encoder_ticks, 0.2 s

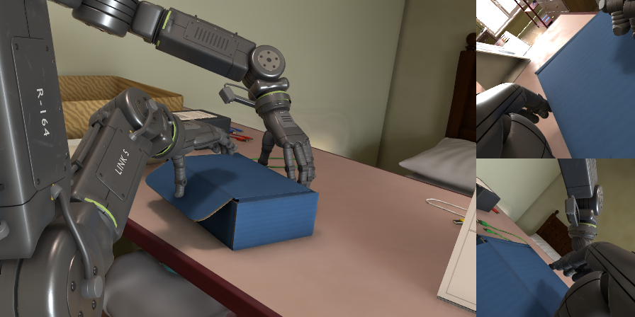R joints 0 16 -47 121 -30 -51 42, 438 10 889, 51 16 -84, 80 26 54, 81, tips 14 -17 99, 18 88 105, 3 90 105, -10 90 102, -23 87 86. L joints 72 7 -93 40 120 -59 -77, 592 -5 860, 0 0 -100, 8 100 0, 81, tips 13 11 103, 17 -89 104, 4 -89 106, -11 -90 102, -24 -88 86. Torso joints 762. Base. Camera -1 -614 1124, 61 74 -27, 79 -61 10
2046,2232,1519,3423,1703,1467,2531,81,14,-17,99,18,88,105,3,90,105,-10,90,102,-23,87,86,2869,2131,990,2498,3413,1375,1176,81,13,11,103,17,-89,104,4,-89,106,-11,-90,102,-24,-88,86,762,0,0,2048

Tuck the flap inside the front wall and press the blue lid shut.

2078,2212,1508,3510,1778,1318,2454,80,10,-14,100,18,89,104,3,90,105,-10,89,102,-23,88,85,2870,2134,989,2505,3413,1376,1178,81,12,11,103,18,-89,104,4,-89,105,-11,-90,102,-24,-88,86,762,0,0,2048
